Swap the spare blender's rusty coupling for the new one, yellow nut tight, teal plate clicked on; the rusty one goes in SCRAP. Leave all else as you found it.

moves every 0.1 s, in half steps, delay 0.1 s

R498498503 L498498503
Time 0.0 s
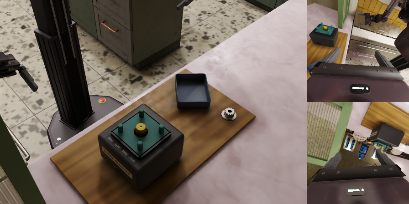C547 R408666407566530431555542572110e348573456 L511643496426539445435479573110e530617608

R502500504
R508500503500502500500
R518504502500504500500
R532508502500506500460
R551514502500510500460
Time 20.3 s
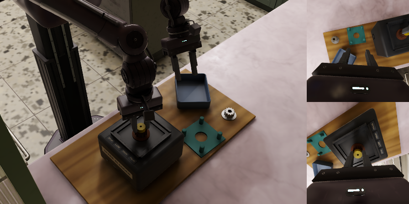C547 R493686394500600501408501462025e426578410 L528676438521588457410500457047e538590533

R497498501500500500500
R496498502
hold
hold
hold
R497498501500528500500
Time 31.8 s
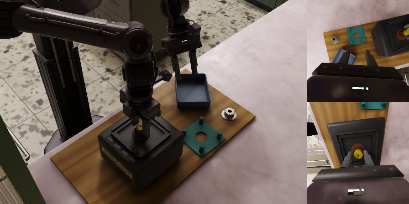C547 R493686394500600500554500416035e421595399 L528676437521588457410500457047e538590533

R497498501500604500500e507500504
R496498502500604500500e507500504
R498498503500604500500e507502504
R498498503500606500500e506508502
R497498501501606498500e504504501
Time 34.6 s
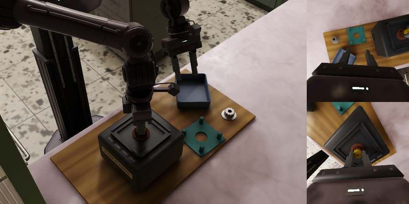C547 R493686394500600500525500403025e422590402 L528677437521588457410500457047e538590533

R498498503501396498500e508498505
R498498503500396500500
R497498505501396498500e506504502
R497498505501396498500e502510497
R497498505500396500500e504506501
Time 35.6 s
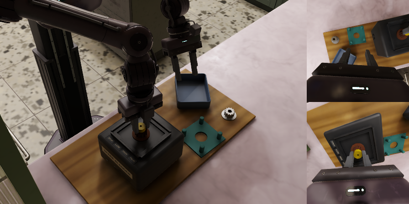C547 R493686394500600500572500570025e423587403 L528677437521588457410500457047e538590533

R495498504500396500500e506504502
R495498504500396500500e506506502
R495498504500396500500e504508501
R495498504500396500500
R493498503500396500500e508502503
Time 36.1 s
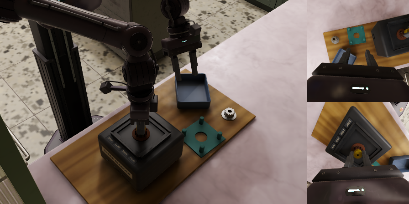C547 R493686394500600500491500600025e423587403 L528677437521588457410500457047e538590533

R493498503500396500500e504510498
R494498501500396500500e506506502
R494498501500396500500e508504503
R494498501500396500500
R496498502500396500500
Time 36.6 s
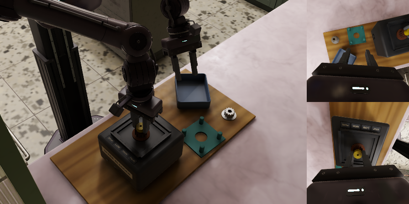C547 R493686394500600500407500538025e423586404 L528676437521588457410500457047e538590533

R496498502500400500500
R496498502500416500500e515478524
R496498502500438500500e521462540
R496492502500466500500
R496488502
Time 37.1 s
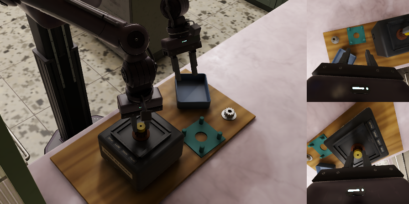C547 R493686394500600500407500463025e426577411 L528677437521588457410500457047e538590533

hold
hold
hold
hold
R496492502500500500511
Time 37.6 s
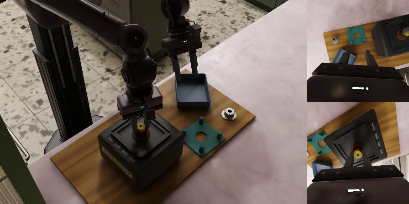C547 R493686394500600500408500461025e425577411 L528677437521588457410500457047e538590534

R496496502
R496498502
hold
hold
R498502499500506500500
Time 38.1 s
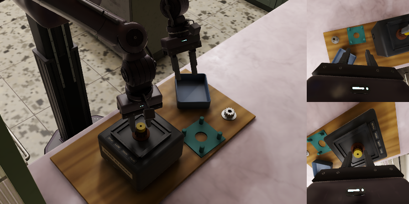C547 R493685395500600500408500461036e426577411 L528676438521588457410500457047e538590533

R498500499500528500500
R497498501500556500500
R496498502500582500500
R496500502500598500500e494540472
R496500499500606500500e490554465
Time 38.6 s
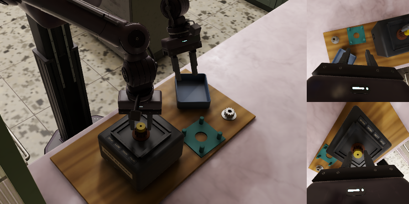C547 R493686394500600500400500509036e425580408 L528677438521588457410500457047e538590533

R496500499500608500500
R496498499500608500500
R496498502500608500500
R498498503500608500500
R498500503500608500500e506524494
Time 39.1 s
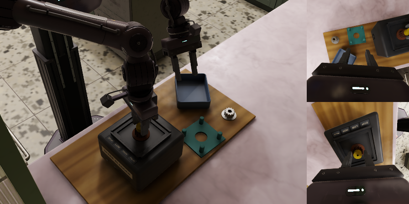C547 R493686394500600500466500594036e422592400 L528676437521588457410500457047e538590533

R497500501500608500500
R497498501500608500500e504514498
R497498501500608500500e504508501
R496498502500608500500e506506502
R496500502500608500500e507500504
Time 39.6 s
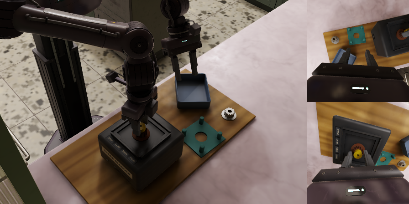C547 R493686394500600500563500577036e421595399 L528677437521588457410500457047e538590533

R496498502500604500500
R499498502500584500500e507500504
R497500501500562500464
R496498502500534500500
R496498502500512500500
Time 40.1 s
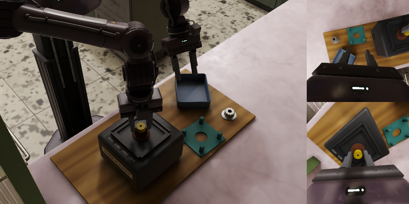C547 R493686394500600500598500521036e421595399 L528676437521588457410500457047e538590533

hold
hold
hold
hold
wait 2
R497498501500474500500
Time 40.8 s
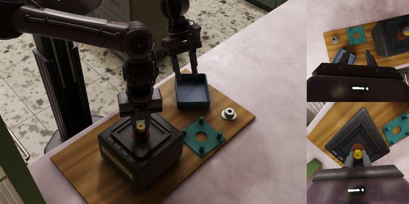C547 R493686394500600500598500519025e421595399 L528677437521588457410500457047e538590533

R497498501500442500500e510484511
R497498501498416499500
R497498501498400499500
R497498501500394500500
R497498501500392500500
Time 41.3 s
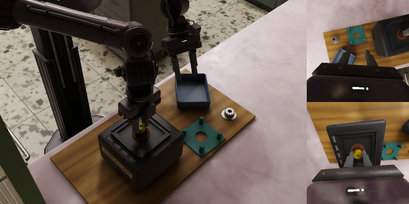C547 R493686394500600500564500577025e422591401 L528676437521588457410500457047e538590533

R497498501498392499500
R499498502498392499500e507498504
R498498503500392500500e504506501
R498498503501392498500e504506501
R498498503501392498500e504504501
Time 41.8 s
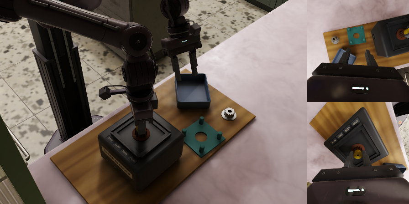C547 R493686394500600500467500594025e423587403 L528677437521588457410500457047e538590533

R498498503500392500500e506504502
R498498503501392498500e506504502
R497498505501392498500
R497498505500392500500
R497498505500396500500
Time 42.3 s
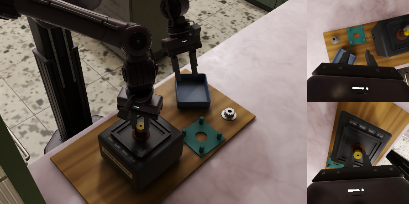C547 R493686394500600500402500521025e423586404 L528677437521588457410500457047e538590533

R497498505501412498500e512478522
R497498505501436498500e521464538
R495494504500466500500
R495490504
hold
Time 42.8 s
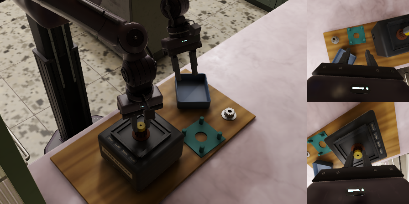C547 R493685394500600500408500462025e425577411 L528676437521588457410500457047e538590533

R495496504
hold
hold
R495492504
R495484504501502498500
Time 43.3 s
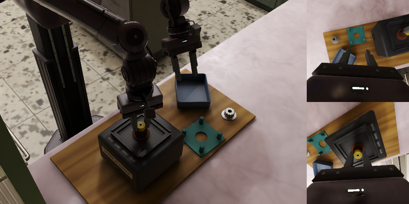C547 R493684394500600500408500462025e425576411 L528677437521588457410500457047e538590533

R492476502500506493500
R489472498498510489500
R485474497498514484500 L492498495500504500500
R483480496497518479500e447486479 L485500486500508500500
R482490495496522473500 L477500473500516500500
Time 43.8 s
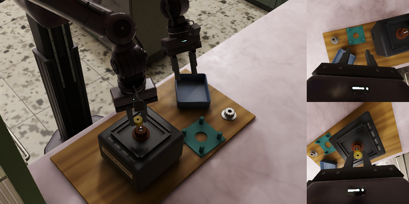C547 R491678394512599498405511471025e414572407 L527677436519588456408500460047e538590532

R481496497497522472500 L467500462498524499500
R479502499495522471500e431522460 L458500451498530499500
R479504499495524471500e432534458 L454500446498534499500
R479508496495524471500e431546460 L452500442497536501500
R479508496495524471500e430556461 L450500441497538501500
